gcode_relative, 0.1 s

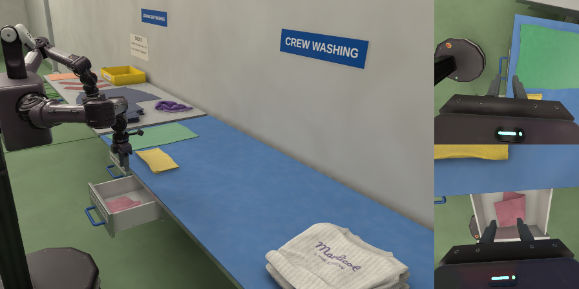R 382 -239 892, 3 0 -100, 0 -100 0, 45. L 418 193 991, 14 0 -99, 99 -2 14, 25. Base. Camera -127 -1670 1629, 53 75 -39, 82 -57 2

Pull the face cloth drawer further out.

M100 (base) -15.8 0.0 0.0
